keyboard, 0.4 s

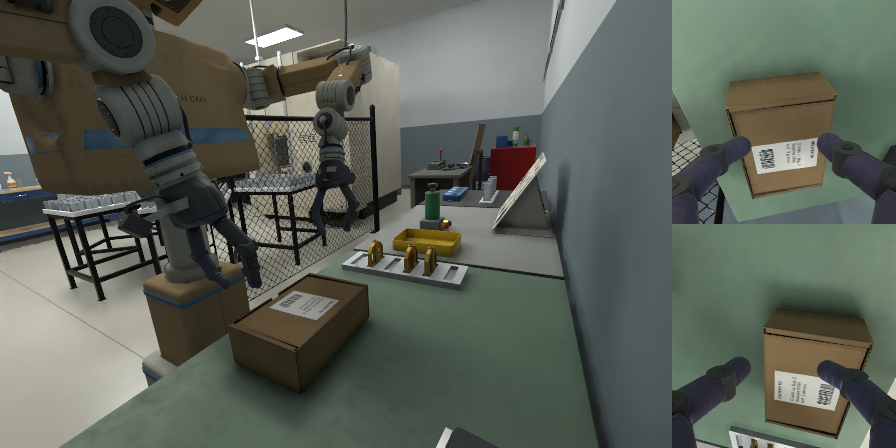R -151 172 386, 29 95 8, -83 21 52, 50, tips 0 -33 146, 0 33 147. L -19 183 664, -4 94 -34, 83 -16 -53, 50, tips 0 33 146, 0 -33 147. Base. Camera 377, -2 26 97, 100 8 0

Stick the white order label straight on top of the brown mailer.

R> s1 L> r1
